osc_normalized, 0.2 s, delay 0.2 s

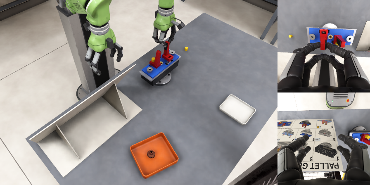R 451 -274 250, 0 0 -100, -2 100 0, 79, tips 19 -48 146, 18 47 146, -18 48 147, -18 -48 147. L 488 21 202, 1 5 -100, 2 -100 -5, 9, tips 18 11 145, 18 -14 146, -18 -4 145, -18 4 145. Base. Camera 948 -594 828, -43 43 -80, 70 71 1

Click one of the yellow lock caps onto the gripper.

[0.000, 0.000, 0.000, 0.000, 0.000, 0.000, -0.25, 0.000, 0.000, 0.000, 0.000, 0.000, 0.000, 0.000, 0.000, 0.000, 0.000, 0.000, 0.000, 0.003, 0.000, -0.014, 0.000, 0.000, 0.000, 1.00, 0.000, 0.000, 0.000, 0.000, 0.000, 0.000, 0.000, 0.000, 0.000, 0.000, 0.000, 0.000, 0.000, 0.000, 0.000]
